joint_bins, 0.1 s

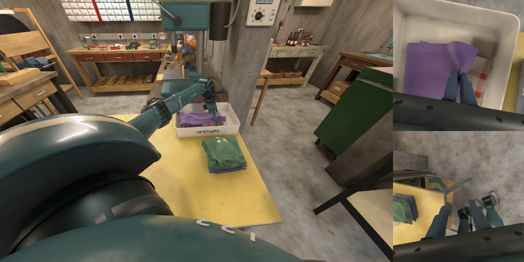R joints 71 76 -61 139 -89 78 85, 341 -211 1018, 23 29 -93, -35 -87 -36, 42. L joints 62 42 -44 48 -112 79 -48, 620 433 889, 26 -16 -95, -67 -74 -6, 8. Torso joints 405. Base. Head 45 41. Camera 89 59 1341, 54 53 -66, 70 -71 0

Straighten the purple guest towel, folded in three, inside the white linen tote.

128 128 128 128 128 128 128 97 130 125 127 126 127 128 129 15 128 128 128 128 128 128
